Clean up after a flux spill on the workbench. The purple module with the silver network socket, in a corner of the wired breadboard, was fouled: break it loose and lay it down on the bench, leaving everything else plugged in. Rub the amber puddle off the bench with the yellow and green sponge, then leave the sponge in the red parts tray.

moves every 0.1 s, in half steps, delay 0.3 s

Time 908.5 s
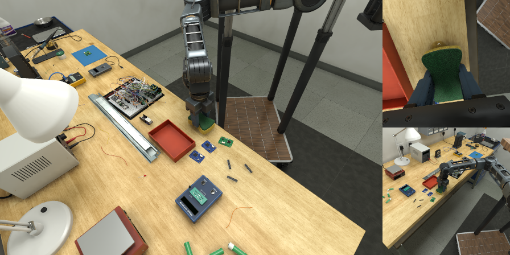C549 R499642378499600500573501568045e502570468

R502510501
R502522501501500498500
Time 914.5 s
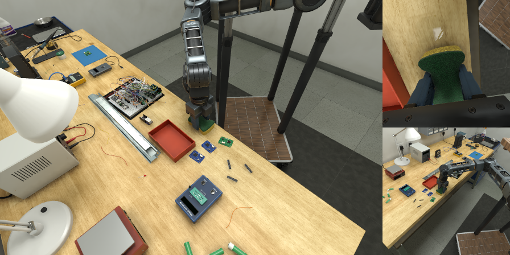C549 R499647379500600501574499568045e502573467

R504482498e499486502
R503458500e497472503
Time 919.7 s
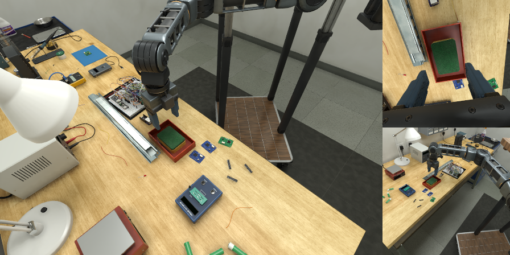C549 R470618359500600500574500568068e502558445

hold
hold
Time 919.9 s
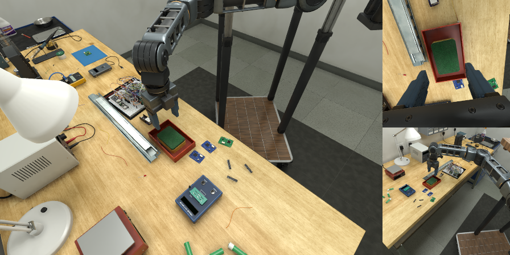C549 R470618359500600500574500568068e502558445

hold
hold
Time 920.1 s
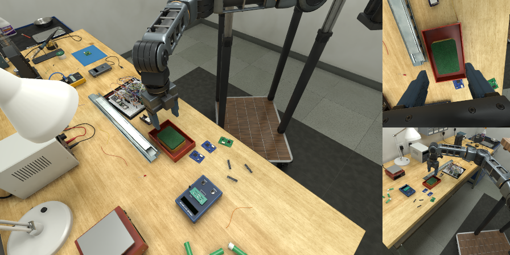C549 R470618359500600500574500568068e502558445

hold
hold
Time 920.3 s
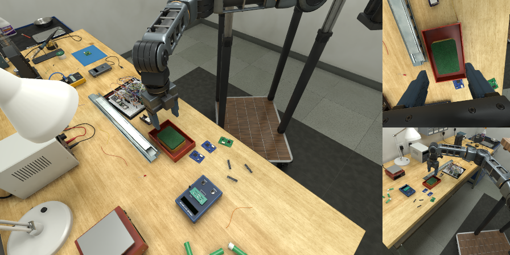C549 R470618359500600500574500568068e502558445

done
